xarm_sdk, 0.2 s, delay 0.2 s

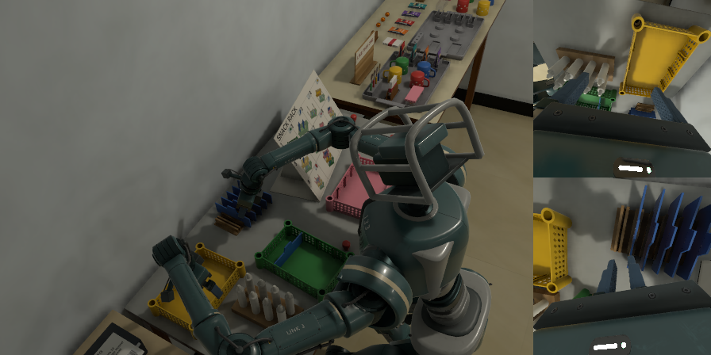R 580 -16 97, 30 11 -95, 34 -94 0, 20. L 478 316 197, -3 -26 -97, 100 -8 -1, 110. Base. Camera -150 789 1291, 43 -57 -70, -85 -52 -10
right.set_servo_cartesian([580.3, -16.4, 97.0, -179.9, -18.7, 19.9])
right.set_gripper_position(157)
left.set_servo_cartesian([477.5, 316.4, 197.1, -179.5, 15.0, 85.7])
left.set_gripper_position(850)
base.move(0.0, 0.0, 0.0)

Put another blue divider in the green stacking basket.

right.set_servo_cartesian([632.2, -26.6, 97.2, -179.9, -15.7, 3.0])
left.set_servo_cartesian([477.6, 316.3, 197.0, -179.6, 14.9, 85.7])
base.move(-0.1, -0.1, 0.0)
